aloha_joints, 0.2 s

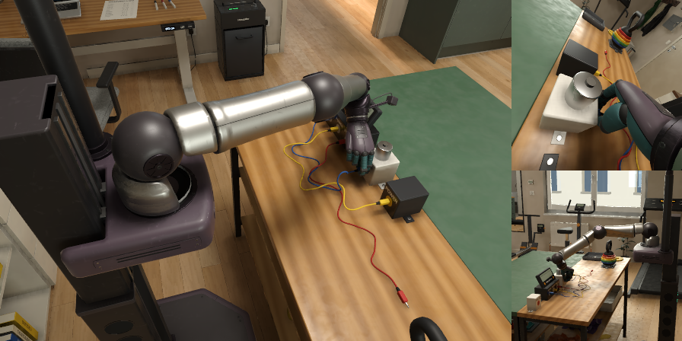R joints -13 93 50 38 98 -101 -25, 625 162 47, 6 -12 -99, -27 -96 10, 9, tips 7 36 122, 20 58 126, 6 62 126, -10 43 56, -22 42 51. Torso joints 831. Base. Camera 106 -487 816, 20 67 -71, 96 -28 1
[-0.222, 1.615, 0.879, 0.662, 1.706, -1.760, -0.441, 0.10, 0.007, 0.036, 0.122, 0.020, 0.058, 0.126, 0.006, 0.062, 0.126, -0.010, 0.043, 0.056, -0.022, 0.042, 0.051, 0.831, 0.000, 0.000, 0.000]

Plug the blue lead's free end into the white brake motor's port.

[-0.211, 1.607, 0.881, 0.693, 1.708, -1.755, -0.425, 0.13, 0.008, 0.034, 0.122, 0.022, 0.061, 0.126, 0.007, 0.065, 0.126, -0.010, 0.043, 0.056, -0.021, 0.041, 0.052, 0.831, 0.000, 0.000, 0.000]
